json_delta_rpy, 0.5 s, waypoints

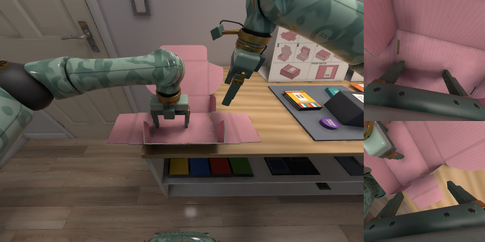R 542 -144 989, 2 12 -99, 96 -29 -1, 110. L 504 36 865, 1 0 -100, 0 -100 0, 95. Base. Head 0 49. Camera 218 0 1209, 66 0 -75, 0 -100 0

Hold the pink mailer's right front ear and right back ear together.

{"right": {"position": {"x": 4.6, "y": 18.5, "z": -24.9}, "rotation": {"roll": -5.8, "pitch": 3.1, "yaw": 16.4}}, "left": {"position": {"x": -0.5, "y": 0.2, "z": -8.4}, "rotation": {"roll": -0.1, "pitch": 0.3, "yaw": 0.0}, "grip": 0.87}, "base": {"forward": 0.0, "left": 0.1, "turn_left": 0.0}}
